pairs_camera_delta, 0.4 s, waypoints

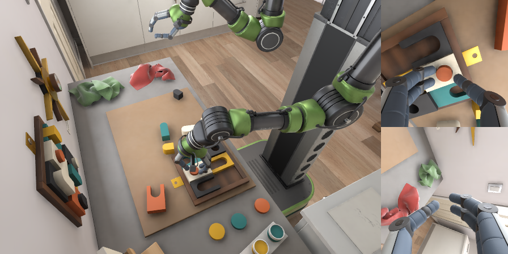R -139 -376 936, -86 33 39, -51 -57 -64, 17, tips 0 -17 145, 12 16 146, -12 17 147. L 12 137 805, 5 66 75, -99 -3 10, 30, tips 0 24 145, 12 -23 147, -12 -23 146. Base. Camera 1542, -1 -65 -76

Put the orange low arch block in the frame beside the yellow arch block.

R: position x=+0 y=+0 z=+0 grip=-1 thumb thumb_x=+0 thumb_y=+0 thumb_z=+0 index index_x=+0 index_y=+0 index_z=+0 middle middle_x=+0 middle_y=+0 middle_z=+0 | L: position x=+0 y=-3 z=-4 rotation rx=+0.0 ry=+0.1 rz=+0.0 grip=+5 thumb thumb_x=+0 thumb_y=+3 thumb_z=+1 index index_x=+0 index_y=-2 index_z=+0 middle middle_x=+0 middle_y=-2 middle_z=+0 | base forward=+0 left=+0 turn_left=+0.0
